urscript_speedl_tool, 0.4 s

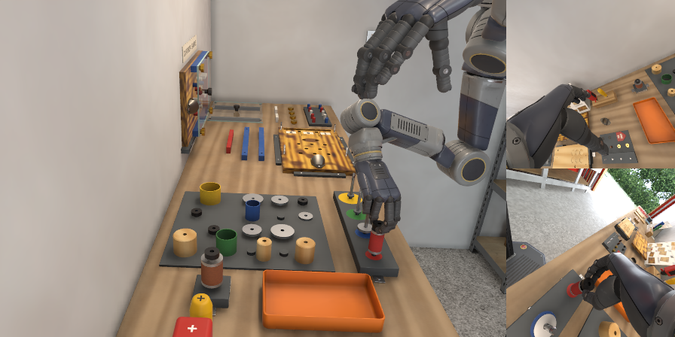R 289 473 786, 0 100 0, 27 0 -96, 19, tips 14 30 124, 24 65 125, 6 64 124, -10 40 60, -21 39 54. L 193 113 525, 0 100 0, 97 0 24, 96, tips 15 12 123, 21 -106 124, 4 -106 125, -13 -107 122, -28 -104 102. Base. Camera 574, 1 41 91, 100 -4 0

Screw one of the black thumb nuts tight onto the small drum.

speedl(in_tool([0.001, 0.001, 0.001, 0.00, 0.00, 0.44]), a=5) # right
rq_move(243) # right
set_thumb([0.000, 0.000, 0.000]) # right
set_index([0.000, 0.000, 0.000]) # right
set_middle([0.000, 0.000, 0.000]) # right
set_ring([0.000, 0.002, -0.003]) # right
set_little([-0.001, 0.003, -0.004]) # right
speedl(in_tool([0.000, 0.000, 0.000, 0.00, 0.00, 0.00]), a=5) # left
rq_move(0) # left
set_thumb([0.000, 0.000, 0.000]) # left
set_index([0.000, 0.000, 0.000]) # left
set_middle([0.000, 0.000, 0.000]) # left
set_ring([0.000, 0.000, 0.000]) # left
set_little([0.000, 0.000, 0.000]) # left
set_base([0.000, 0.000, 0.000])
